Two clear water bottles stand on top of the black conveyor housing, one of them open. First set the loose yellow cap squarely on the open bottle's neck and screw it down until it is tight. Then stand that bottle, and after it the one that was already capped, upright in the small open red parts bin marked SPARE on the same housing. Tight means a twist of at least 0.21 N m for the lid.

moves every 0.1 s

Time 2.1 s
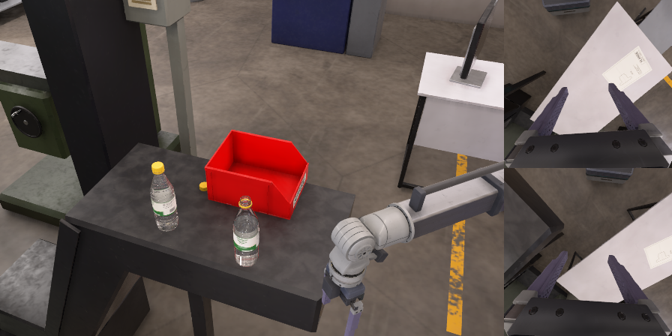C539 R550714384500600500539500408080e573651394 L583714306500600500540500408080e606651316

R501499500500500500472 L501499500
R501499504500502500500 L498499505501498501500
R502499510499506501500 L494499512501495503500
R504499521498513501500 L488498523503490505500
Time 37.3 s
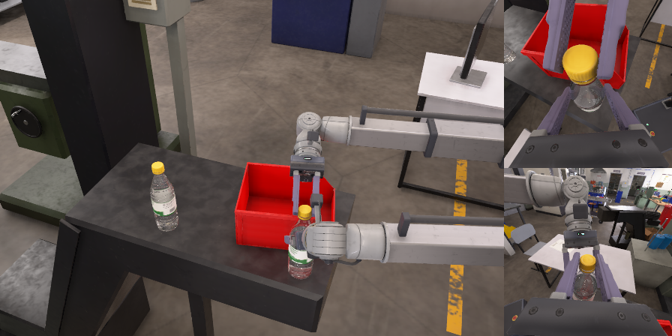C539 R534681429489533406401500511031e566660483 L535705434490572569599500514064e566660390

R501498499500501501495
R500498499500503501500 L502498500500497501500
R500498499500507500495 L502498500500493501500
R499498499500513500500 L502498500500488500500
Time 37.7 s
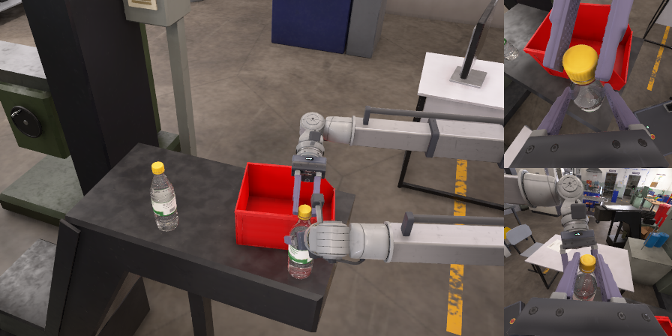C539 R534681429484533407402500517031e568660483 L534705434486572568598500520064e568660390

R499498499500518500500 L502498500500483500500
R499498499500520500500 L502498499500480501500
R499498499500521500500 L502498499500479501500
R498498499500522501500 L501498499500479501500
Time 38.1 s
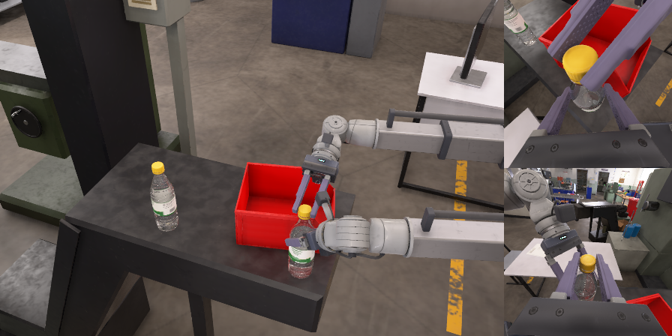C539 R533681430459533415410500543031e582660479 L534705434469572562589500546064e578660393

R498498499500522501500 L501498499500479501500
R498498499500521500500 L501498499500479501500
R499498500500521500500 L501498499500479500500
R499497499500521500500 L501498499500479501500
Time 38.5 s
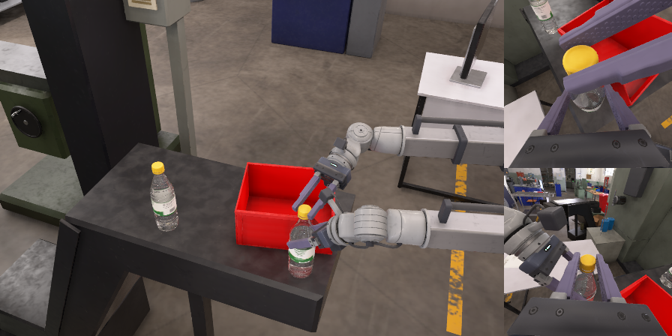C539 R533681430439533428424500565031e596660472 L534705434454572552575499566064e587660398

R499498499500521500500 L501498498499479501500
R499498499500518500500 L501498499499482501500
R499498499500514500500 L501498499499486501500
R500497499500509501500 L501498499500491500500
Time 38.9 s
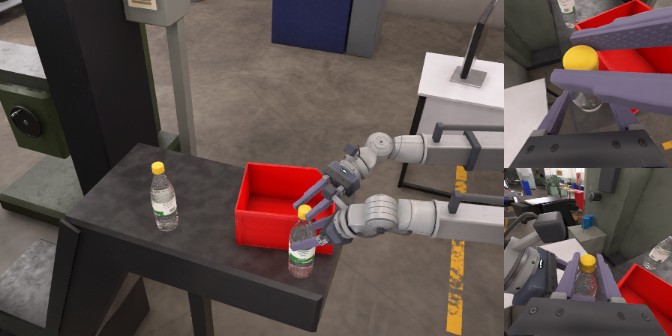C539 R532681431422533447444500583031e605660463 L533705434442572538554499584064e594660405

R500497498
hold
hold
L502498500499500501500
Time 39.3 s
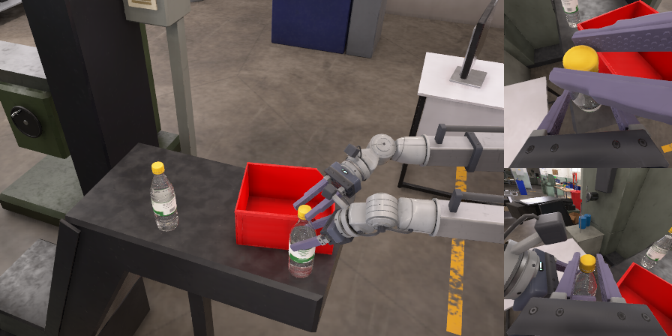C539 R532681431421533448445499584031e607660462 L533705434441572537553499585064e595660406

hold
hold
R501497498499500500514
R501497498499500500512
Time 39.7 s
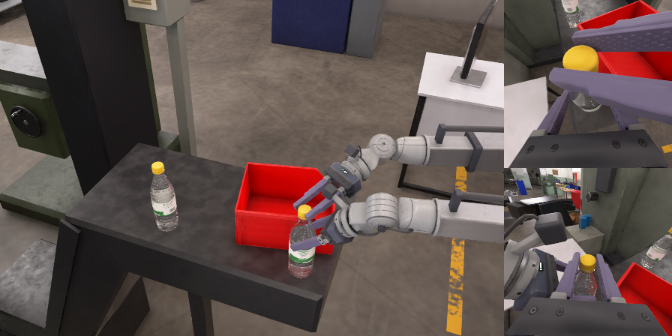C539 R532681431421533448445500584031e607660462 L533705434441572537553499585064e595660406

hold
hold
R501498499
L501498498
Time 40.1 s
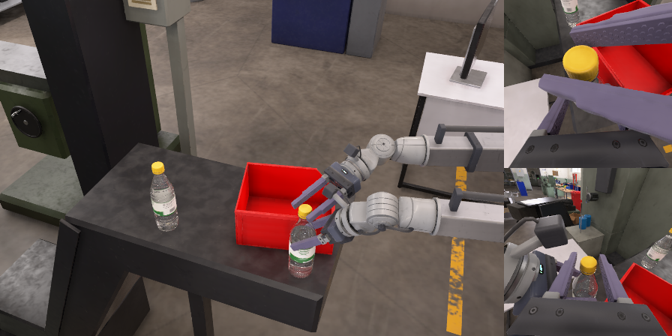C539 R532681430421533448445500584043e606660462 L533705434441572537553500585064e595660407

hold
R502498499500497500500 L501498499500503500500
R502498498500492500500 L502498499500508500500
R502498498500487500500 L502498499500513500500
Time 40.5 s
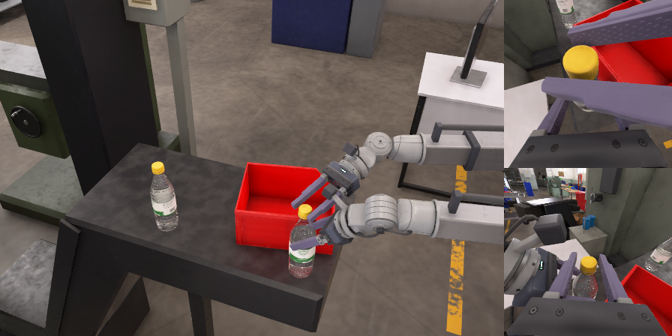C539 R532681430424533444441500581043e605660463 L534705434443572539557500582064e594660405

R502499498500483500500 L502498499500517500500
R503499498500482500500 L502498500500518500500
R503498498500481500500 L502498500500518500500
R503498498500481501500 L502498500500519500500
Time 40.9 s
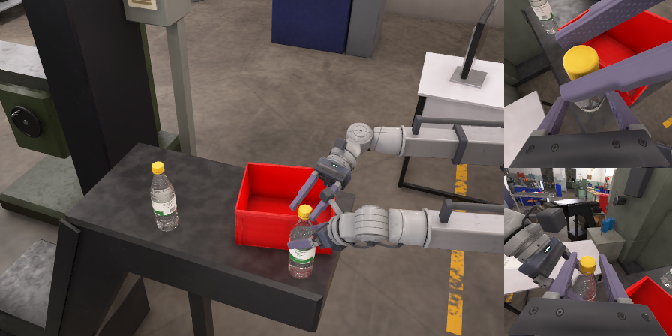C539 R532681430439533428424500564043e596660472 L534705434454572552575500566064e588660398

R503498498500481500500 L502498500500519500500
R503499498500481500500 L502498499500519500500
R503499498500482500500 L503498499500518500500
R503498499500482500500 L503498500500518500500
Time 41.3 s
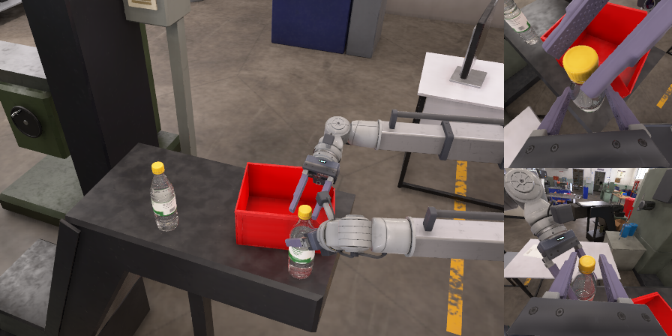C539 R533681429462533413408500540043e583660478 L534705434471572563591500542064e579660393

R504498499500482500500 L503498500500517500500
R503498499500486500500 L502498499500514500500
R503498499500490500500 L502498498500510500500
hold
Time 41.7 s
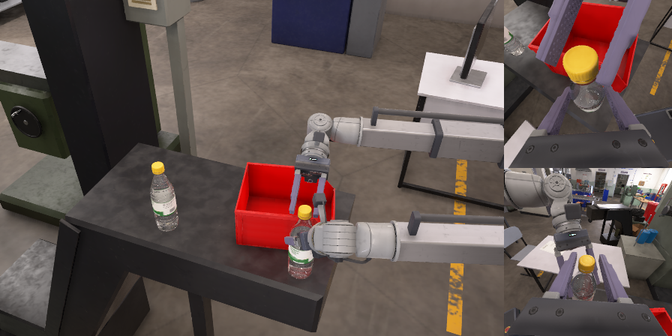C539 R534681429478532408403500523043e573660482 L534705434483572568597500525064e571660390

hold
hold
hold
R502498499500500500495
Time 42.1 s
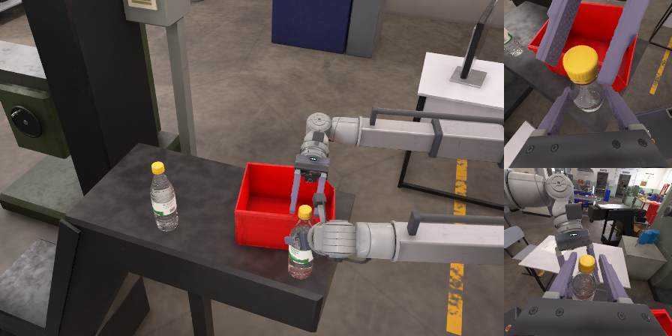C539 R534681429479532408403500523043e572660482 L535705434483572567597500525064e571660390

hold
hold
hold
hold
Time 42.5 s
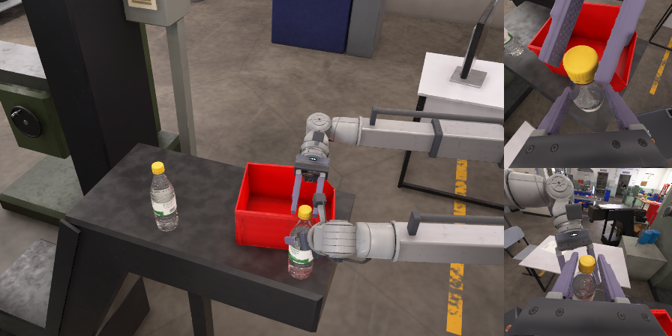C539 R534681429479532408403500523038e572660482 L535705434483572567597500525064e571660390

R501498499500500500495
hold
R501499499500500501495
hold
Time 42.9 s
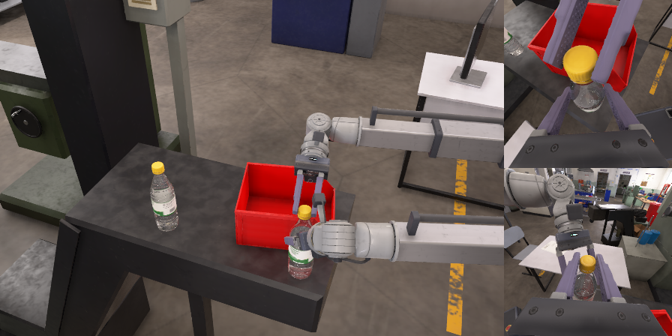C539 R534681429479532408403500522031e572660482 L534705434483572567597500525064e570660390

R501499499500500500495
hold
R501499499500500500495
hold
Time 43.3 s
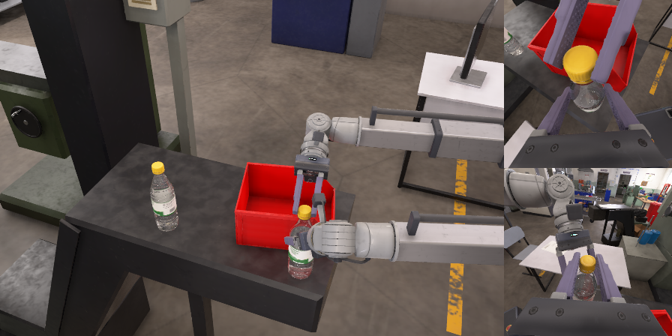C539 R534681429479532408403501522031e572660482 L534705434483572567597500525064e570660390

R501499499501504501500 L502498500500497501500
R500499499501508501500 L502498499500492501500
R499499499501513500500 L502498499500487501500
R499499499500517500500 L501498499500483500500
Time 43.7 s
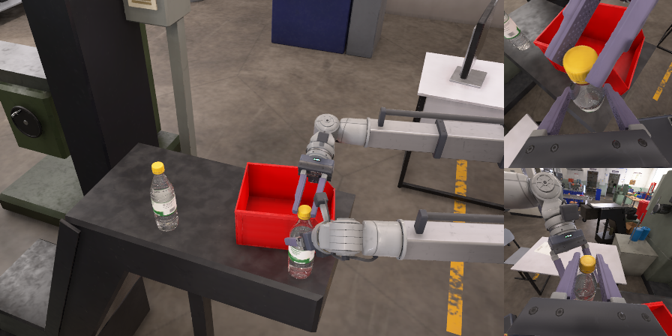C539 R534681429471532410405500531031e577660481 L534705434476572566594500534064e574660391

R499499499501519500500 L501498499500482500500
R499499499501519501500 L501498499500481501500
R499498499501519500500 L501498499500481501500
R499498499500519500500 L501498499500481500500
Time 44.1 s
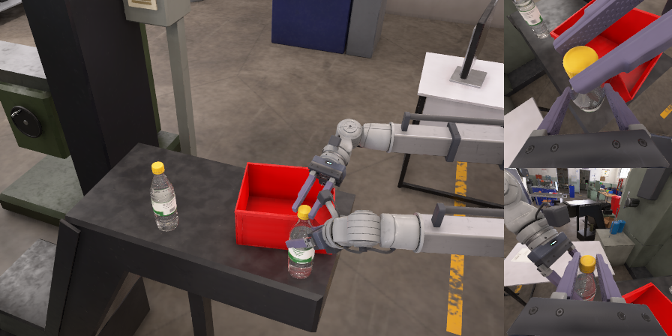C539 R533681430446533423418500557031e590660475 L534705434459572556580500559064e584660396

R499498499500519500500 L502498499500481500500
R499498499500519501500 L501498498500481501500
R500498500500519501500 L501498499500481501500
R499498500500519500500 L501498499500482501500
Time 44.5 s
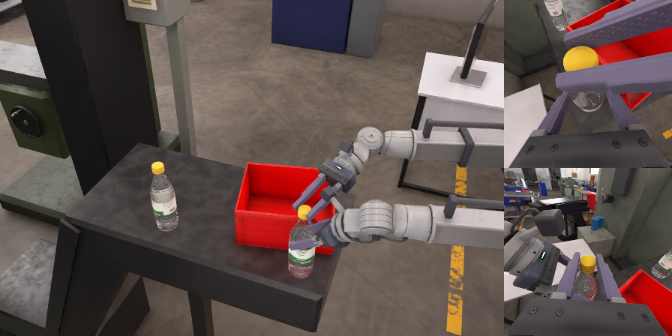C539 R532681430429533438435500576031e601660468 L534705434447572545564499577064e591660401

R500498500500515500500 L501498499500485501500
R500498500500511500500 L501498499500488501500
R500498499500507500500
hold
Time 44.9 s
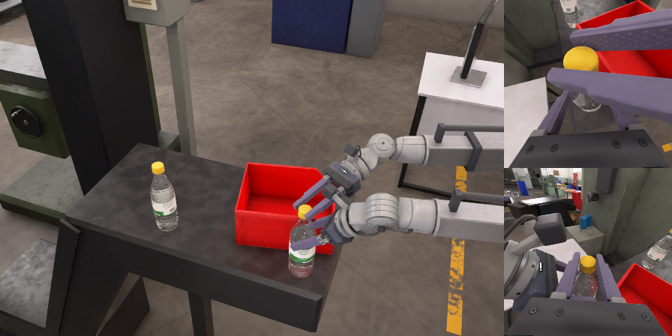C539 R532681431421533448445500583031e606660462 L533705434442572538554499584064e595660406

hold
R501498499500503500500 L501499499499497501500
R501498499500506500500 L501499499499496500500
R501498499500507500500 L501499499500495500500
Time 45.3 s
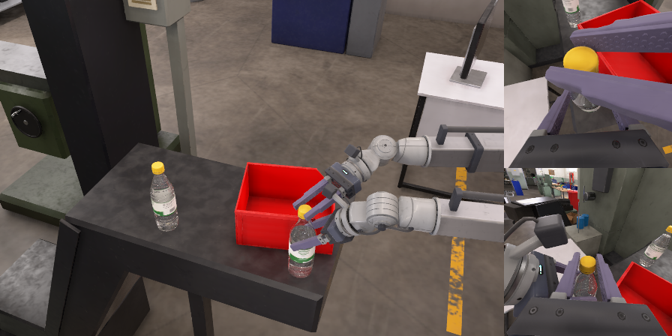C539 R532681431420533450447500585031e607660461 L533705434441572536552500585064e596660407

R502498499500507500500 L501498498500495500500
hold
L501499499
hold
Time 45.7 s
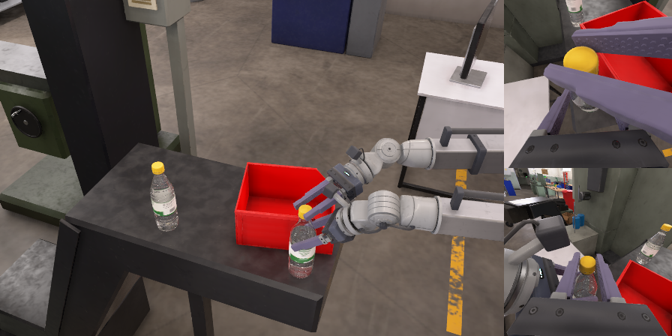C539 R532681431417533455452500588031e609660458 L533705433439572534549500587064e596660407

hold
R502498499500501500514
hold
hold
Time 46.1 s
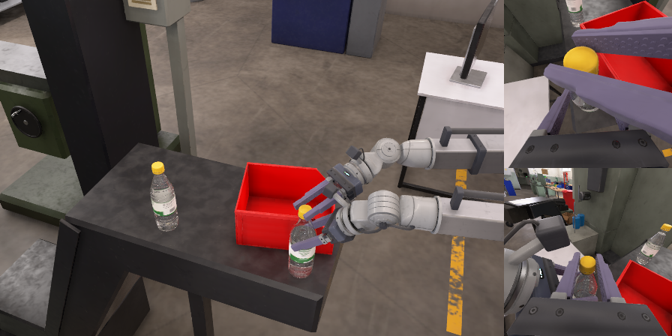C539 R532681431417533455452500588033e609660458 L533705433439572534549500587064e596660407

hold
hold
hold
R505497501500499501500
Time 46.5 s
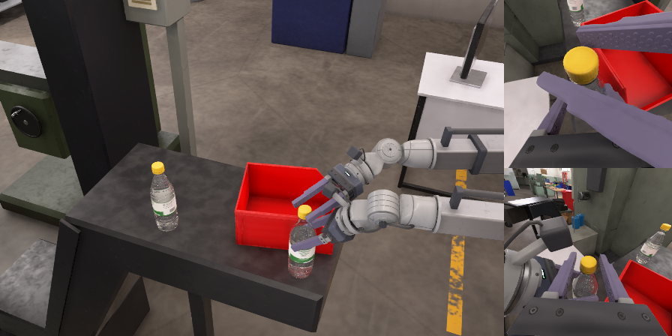C539 R532681431417533455453500588045e609660458 L533705434439572533548500588064e596660408

R511495505499495502500
R518493511498490503500
R525491517498485503500
R529492521498482503500
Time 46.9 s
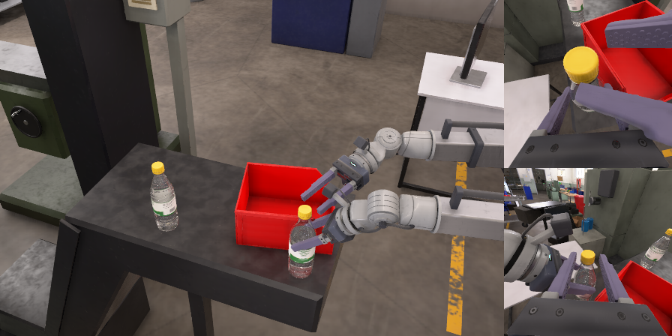C539 R538679435422530445442500582045e612660467 L533705433439572533548500588064e596660408

R528495523499481501500
R525501525501481499500
R521508526503481497500
R518513526505482495500
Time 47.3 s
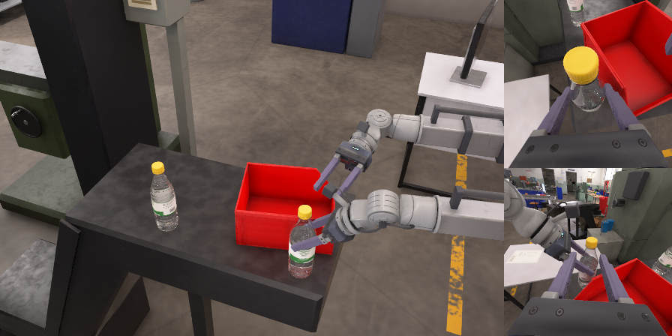C539 R549680446442532425421500562045e611660484 L533705433439572533548500588064e596660408

R515517526507483495500
R515519525509483495500
R514520524509484495500
R513521523510484495500
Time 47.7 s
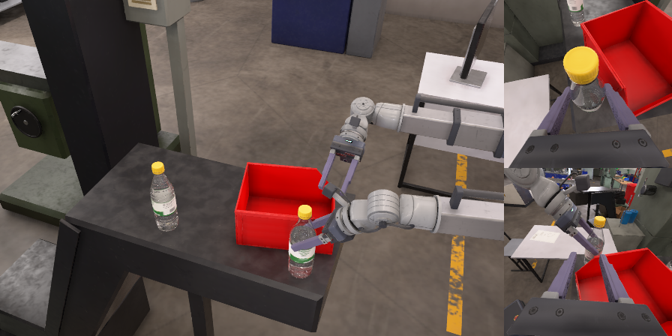C539 R554687455460542419411500545045e603660498 L533705434439572533548500588064e596660408

R513522522511485495500
R513523522512485496500
R513524520513486496500
R510525518515488496500
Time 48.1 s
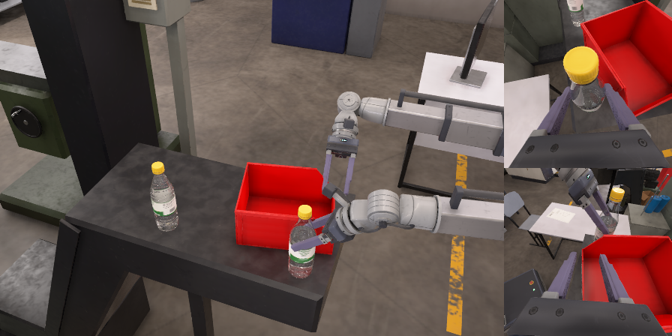C539 R558696465479557421403500526045e595660505 L533705434439572533548500588064e596660408

R508526514516490497500
R507527509517492497500
R505525505517495497500
R503521502516497498500
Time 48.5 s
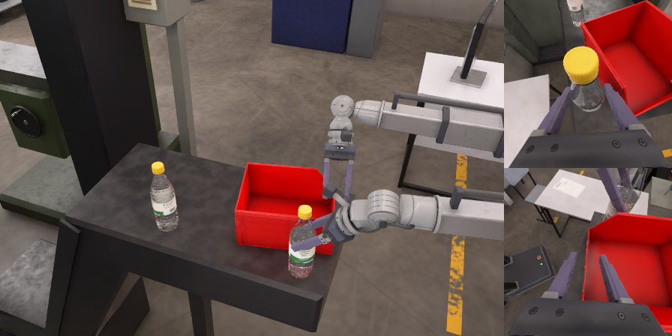C539 R561708469491576436401500514045e591660502 L533705433439572533548500588064e596660408

R502515501512499499500
R502509499508500499500
hold
hold
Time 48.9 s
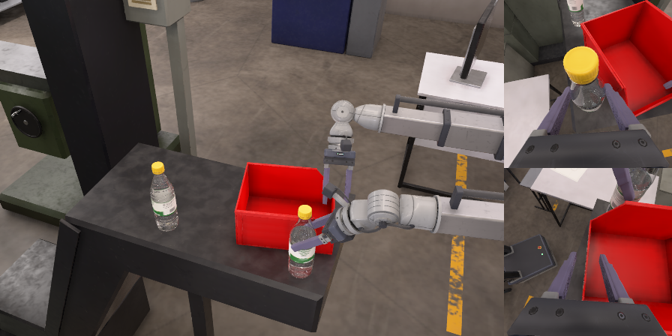C539 R561711469492582443401500514045e590660497 L533705434439572533548500588064e596660408

hold
R501504499504500500495
R501509500509500499500
R501514500514500498500
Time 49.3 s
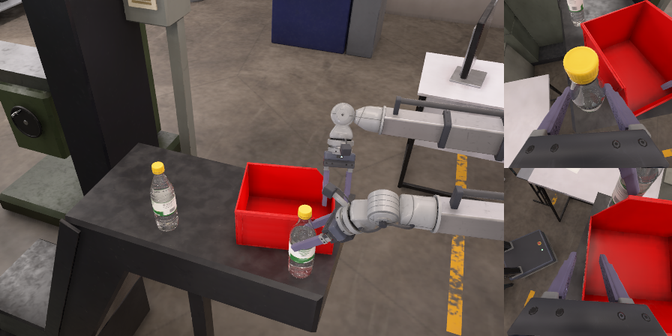C539 R561713470493585448401500514045e590660495 L533705434439572533548500588064e596660408

R501516501518501498500
R502516501520501498500
R502513501520501498495
R502510501518501497500
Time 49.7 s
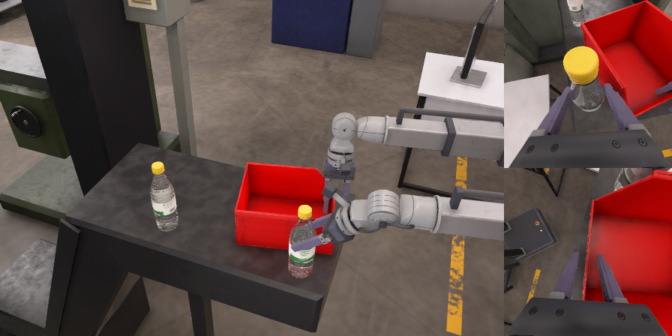C539 R561720470496596471401500515035e589660483 L533705433439572533548500588064e596660408

R501506501516501498500
R501503501512501498500
R501501500508500499500
hold
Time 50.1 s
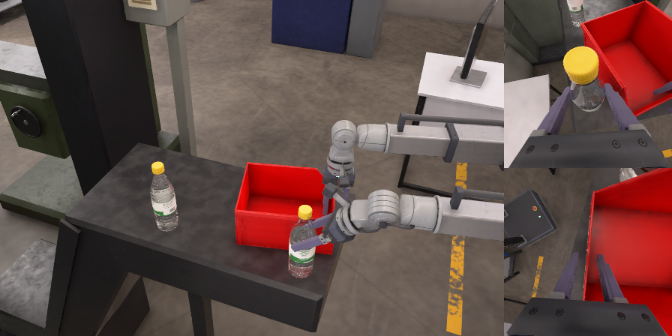C539 R561722471498599489401500516035e587660475 L533705433439572533548500588064e596660408

R501499499502500500497
hold
R501498499500500500500
hold
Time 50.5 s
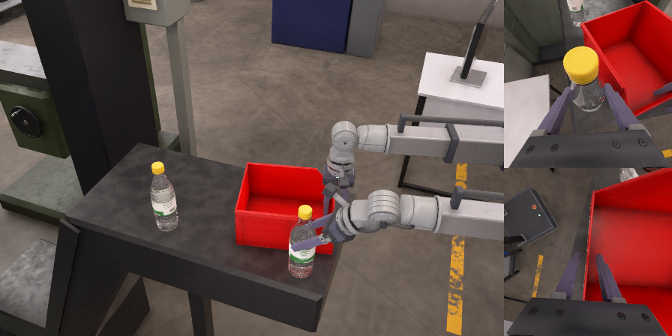C539 R561722471498599490401500516032e587660474 L533705433439572533548500588064e596660408

hold
hold
R502498499500500500468
hold
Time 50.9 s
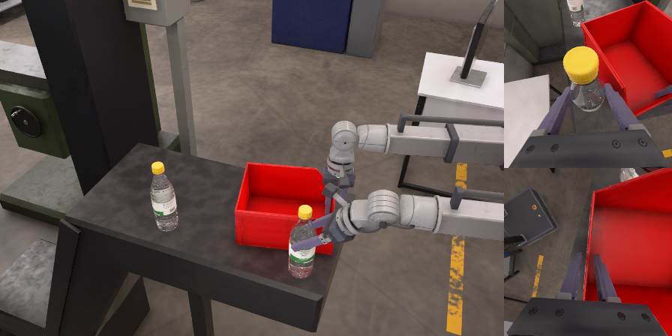C539 R561722471498599490401500516018e587660474 L533705433439572533548500588064e596660408

hold
hold
hold
hold
R500498501
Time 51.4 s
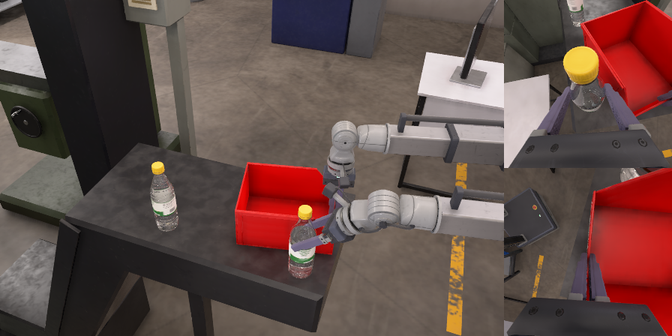C539 R561722471499599489401500516004e587660474 L533705433439572533548500588064e596660408

R499498504500501500500
R497498511500503500500
R495498517500505501500
R492498523500506501500
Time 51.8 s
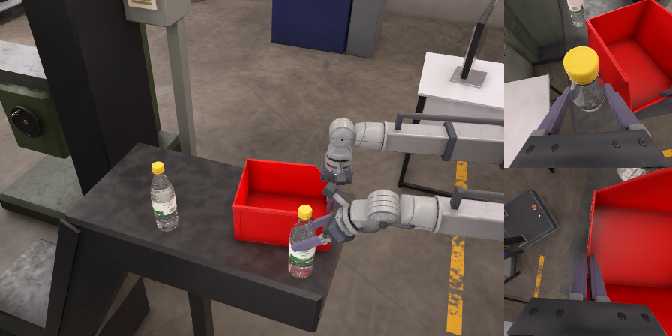C539 R560722475498599489402501519003e586660478 L533705433439572533548500588064e596660408

R489498527500506501500
R486498529500506500500
R485498529501506500500
R485498527501506501500
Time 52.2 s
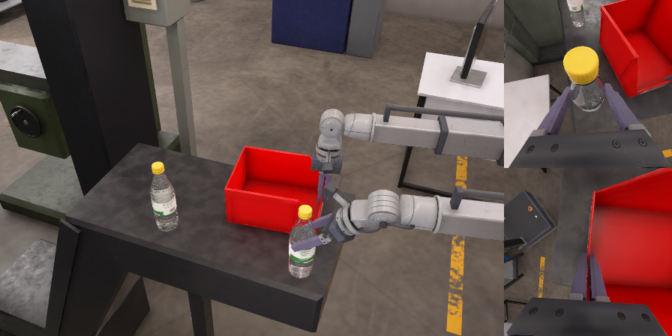C539 R555722485498599490403501526003e581660487 L533705433439572533548500588064e596660408

R485498526500506501500
R484498523500505501500
R486498519500504500500
R490498514
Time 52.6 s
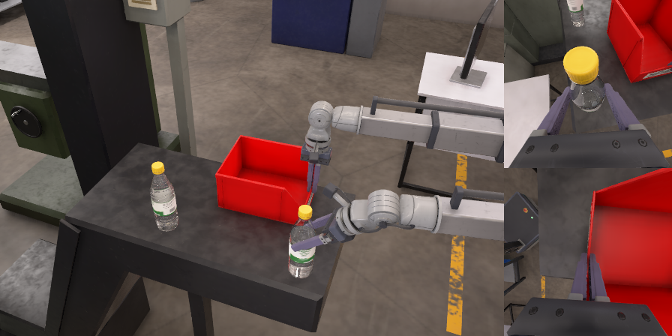C539 R548722497497599490406501534003e574660496 L533705434439572533548500588064e596660408

R494498509500502501500
R497498505
hold
hold
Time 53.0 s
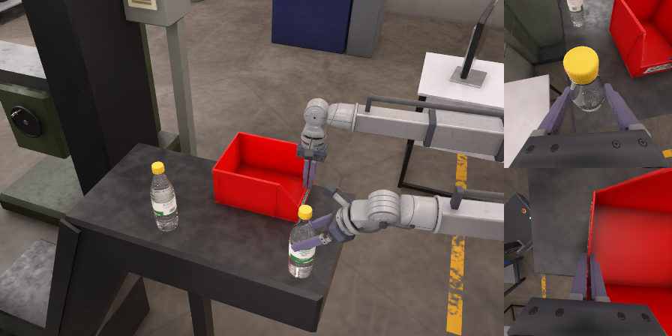C539 R546722499497599490406500535003e573660499 L533705433439572533548500588064e596660408

hold
R501498499501500500540
hold
R501498499500500501500
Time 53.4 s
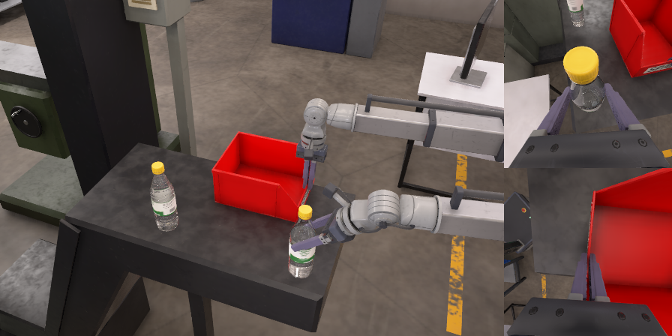C539 R546723499497599490406501535003e572660498 L533705433439572533548500588064e596660408

hold
hold
hold
hold
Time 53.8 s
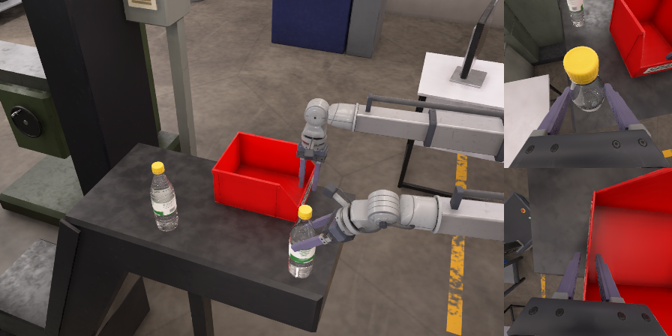C539 R546722499496599490406500535033e573660499 L533705433439572533548500588064e596660408

hold
hold
hold
R500498499498500501500
R500496498495500502500
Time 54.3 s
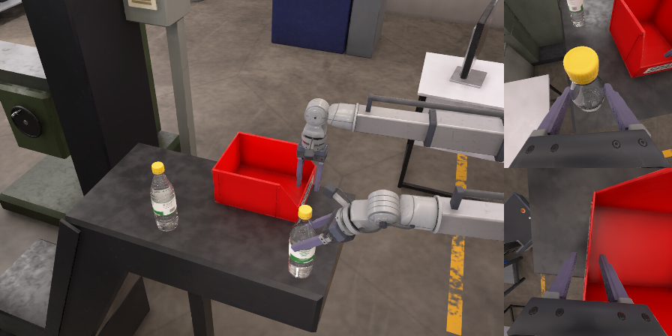C539 R546722499496599490406500535043e573660499 L533705433439572533548500588064e596660408

R500495498490500503500
R500492497486500505500 L502497499
R500488497483500506500 L502497499501500501500
R500485497482501507500 L503495498501500502500
